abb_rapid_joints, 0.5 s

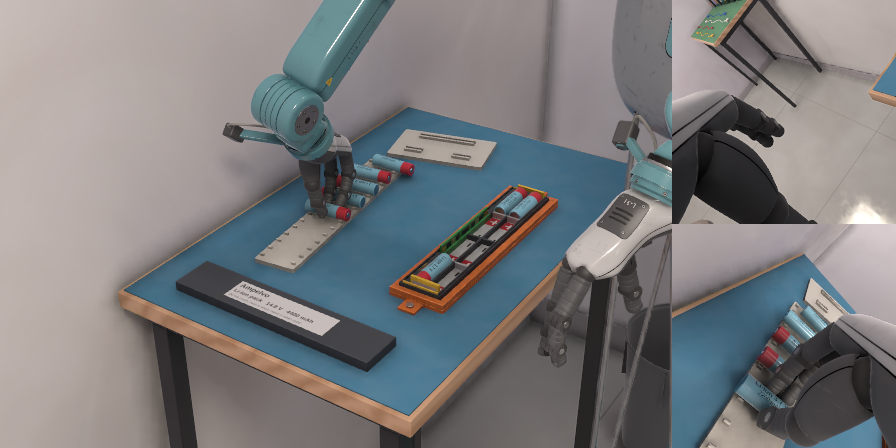R joints 25 50 -62 53 -123 82 -17, 226 -542 25, -3 -2 -100, -92 -40 3, 13, tips 15 32 125, 22 60 126, 4 61 125. L joints 5 6 -65 104 -28 -84 65, 282 -25 134, 0 0 -100, -100 0 0, 96, tips 15 12 123, 21 -106 124, 4 -106 125. Torso joints 489. Base. Camera 957 497 736, -50 -70 -51, -80 60 -3
T_ROB_R: MoveAbsJ [25.1,49.5,-61.7,52.5,-122.6,82.1,-17.0], vmax, fine, tool0;
T_ROB_R: g_MoveTo 12.7;
T_ROB_R: Set_thumb [15.3,32.4,124.5];
T_ROB_R: Set_index [21.7,59.6,125.9];
T_ROB_R: Set_middle [4.1,60.6,124.9];
T_ROB_L: MoveAbsJ [5.4,5.6,-65.1,103.7,-27.7,-84.3,64.7], vmax, fine, tool0;
T_ROB_L: g_MoveTo 96.0;
T_ROB_L: Set_thumb [15.2,11.9,123.1];
T_ROB_L: Set_index [21.2,-105.6,124.3];
T_ROB_L: Set_middle [4.1,-106.2,125.3];
Set_torso [488.8];
Set_base [0.0,0.0,0.0];

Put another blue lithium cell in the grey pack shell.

T_ROB_R: MoveAbsJ [24.2,55.3,-59.6,63.2,-118.7,87.5,-10.2], vmax, fine, tool0;
T_ROB_R: g_MoveTo 0.0;
T_ROB_R: Set_thumb [16.3,42.7,121.7];
T_ROB_R: Set_index [20.5,51.8,123.5];
T_ROB_R: Set_middle [4.2,58.8,124.2];
